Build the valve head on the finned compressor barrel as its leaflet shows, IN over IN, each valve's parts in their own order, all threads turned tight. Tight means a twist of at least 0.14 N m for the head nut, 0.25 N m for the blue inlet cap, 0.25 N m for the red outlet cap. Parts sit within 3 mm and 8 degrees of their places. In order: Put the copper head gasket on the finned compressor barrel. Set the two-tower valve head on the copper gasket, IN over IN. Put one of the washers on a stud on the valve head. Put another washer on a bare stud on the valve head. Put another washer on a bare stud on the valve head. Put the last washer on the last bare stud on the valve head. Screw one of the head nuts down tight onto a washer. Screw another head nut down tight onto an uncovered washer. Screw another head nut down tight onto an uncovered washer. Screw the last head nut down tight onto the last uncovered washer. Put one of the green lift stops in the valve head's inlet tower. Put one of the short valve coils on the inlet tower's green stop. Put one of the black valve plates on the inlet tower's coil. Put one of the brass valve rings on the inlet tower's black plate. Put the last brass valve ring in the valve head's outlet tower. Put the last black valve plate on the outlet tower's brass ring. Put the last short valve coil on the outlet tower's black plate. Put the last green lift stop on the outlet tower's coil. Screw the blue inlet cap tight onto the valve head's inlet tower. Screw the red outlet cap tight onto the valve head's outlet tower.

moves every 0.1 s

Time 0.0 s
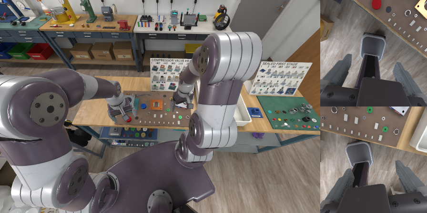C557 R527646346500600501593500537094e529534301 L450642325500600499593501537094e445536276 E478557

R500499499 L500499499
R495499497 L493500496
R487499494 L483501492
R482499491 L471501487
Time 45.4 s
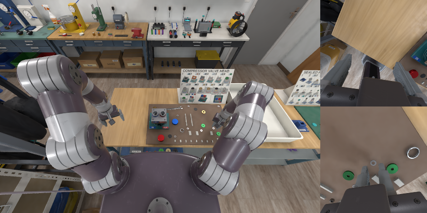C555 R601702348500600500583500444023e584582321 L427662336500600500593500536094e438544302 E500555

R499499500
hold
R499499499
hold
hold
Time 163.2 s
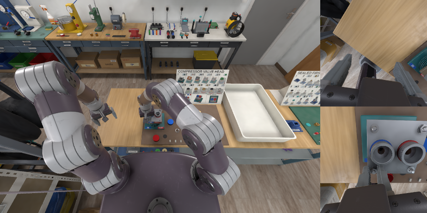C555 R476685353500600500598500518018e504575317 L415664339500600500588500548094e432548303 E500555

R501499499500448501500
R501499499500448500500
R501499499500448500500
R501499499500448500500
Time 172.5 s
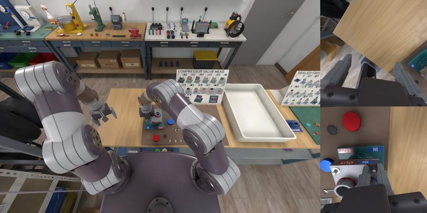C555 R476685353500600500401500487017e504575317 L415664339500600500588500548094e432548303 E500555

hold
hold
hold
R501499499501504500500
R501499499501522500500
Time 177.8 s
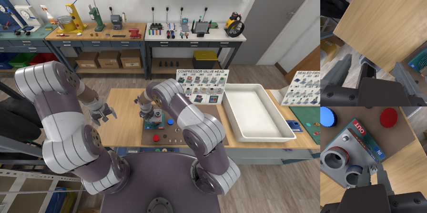C555 R476683353500600500452500412018e505574316 L415664339500600500588500548094e432548303 E500555

R501482499
R502487499
R501495499
hold
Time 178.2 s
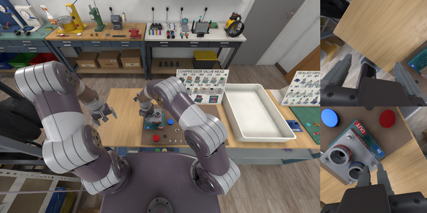C555 R476679353500600500452500412018e506571315 L415664339500600500588500548094e432548303 E500555

R501499499
R502497499500500501505
R505489498
R511481498
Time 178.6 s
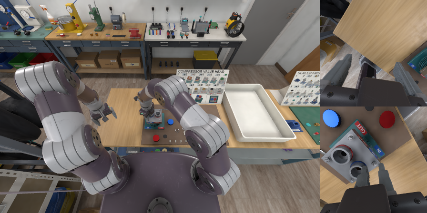C555 R477676353499600500452500412023e507569314 L415664339500600500588500548094e433548303 E500555

R527485496
R542494495
R548506495500499499500
R550515496500495499500
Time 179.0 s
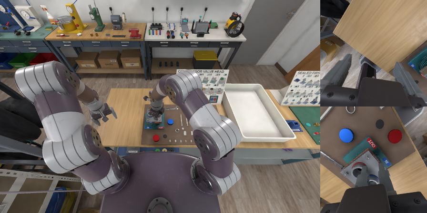C555 R492674352499600500452500412023e515563314 L415664339500600500588500548094e432548303 E500555

R549518495500479500500
R546518495500462500500
R542517495500453500500
R537515495500452500500
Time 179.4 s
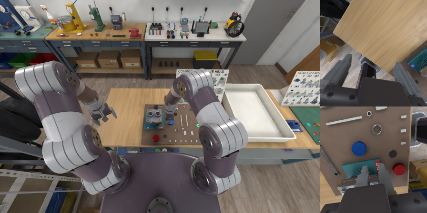C555 R513683350499600499509500400023e525565317 L415664339500600500588500548094e432548303 E500555

R535513496501452500500
R534513496501452499500
R534513496500452499500
R534515496500453500500
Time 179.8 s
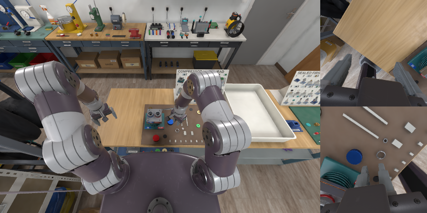C555 R528689349500600499574500432023e533568321 L415664339500600500588500548094e432548303 E500555

R534519496500453500500
R534523496500455500500
R526525497501467500500
R516524498501480499500
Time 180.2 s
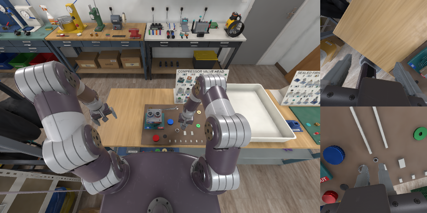C555 R541700347499600499599501484023e542575325 L415664339500600500588500548094e432548303 E500555

R507514499500490499500
R502504499
hold
hold
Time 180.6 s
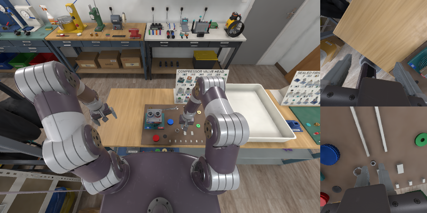C555 R542702347500600499599500489023e543578327 L415664339500600500588500548094e432548303 E500555

hold
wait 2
R500499500
hold
hold
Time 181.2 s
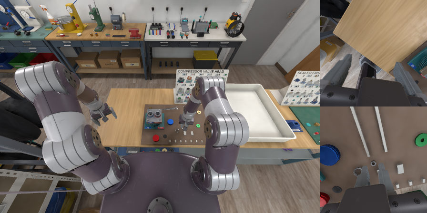C555 R542702348500600499599500489023e543578327 L415664339500600500588500548094e432548303 E500555

R500500499
hold
R500502499501492500500
R500505499501478500500
R500508499500469501500
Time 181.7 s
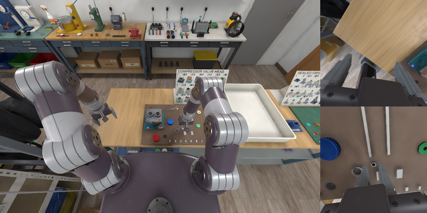C555 R542704348500600500599500511023e543579327 L415664339500600500588500548094e432548303 E500555

R500509499500466501500
R500510499501474500500
R500512498501488500500
R500511498500497500500
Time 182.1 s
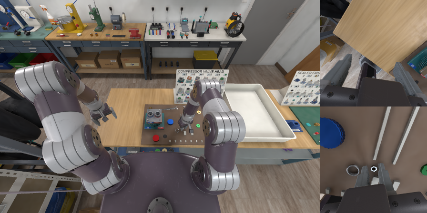C555 R541710347500600500591500541023e543584329 L415664339500600500588500548094e432548303 E500555

R501508499
R501504500
hold
R500500498
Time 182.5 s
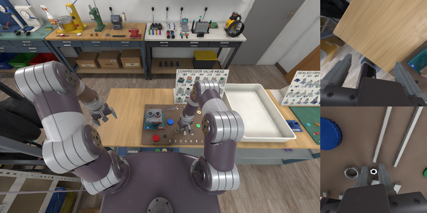C555 R541711348500600500591500541023e543586330 L415664339500600500588500548094e432548303 E500555

hold
hold
hold
R501499499500500500485
hold
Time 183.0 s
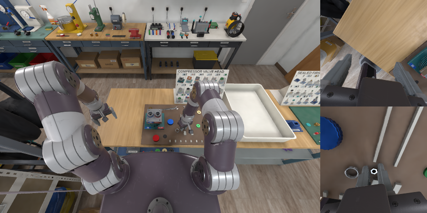C555 R541711347500600500591500540011e543586330 L415664339500600500588500548094e432548303 E500555

R500499499
hold
hold
hold
R499489499500495500500
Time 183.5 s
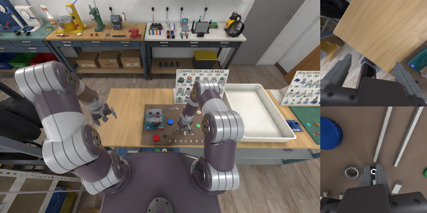C555 R541711347500600500591500541012e543586330 L415664339500600500588500548094e432548303 E500555

R495478500500488500500
R489471501500476500500
R483470501500464501500
R478474501500457501500
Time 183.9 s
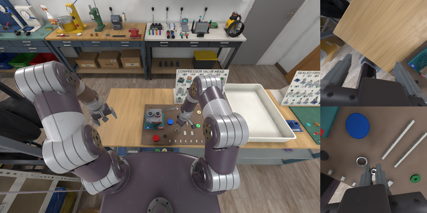C555 R535699348500600501565500576012e539576326 L415664339500600500588500548094e432548303 E500555

R476479502499455500500
R476482503500455500500
R476484503500455501500
R476486502500455501500
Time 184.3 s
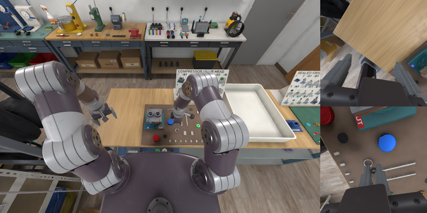C555 R525691349500600500501500600012e532570322 L415664339500600500588500548094e432548303 E500555

R476486502500455501500
R476486502500456501500
R475486502500455501500
R475486502500456500500
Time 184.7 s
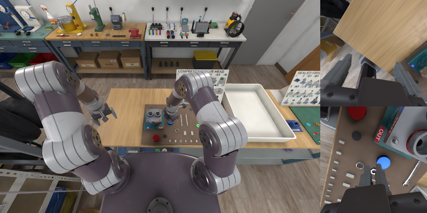C555 R513685351500600500437500578012e526567319 L415664339500600500588500548094e432548303 E500555

R473485502500456500500
R470485503499457501500
R470486503499461501500
R475493502500474501500
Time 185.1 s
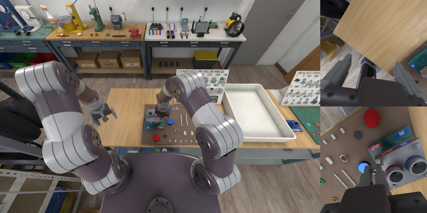C555 R502680352501600499405501532012e519565316 L415664339500600500588500548094e432548303 E500555

R481499501500487501500
R490501500500495501500
R498500499
hold
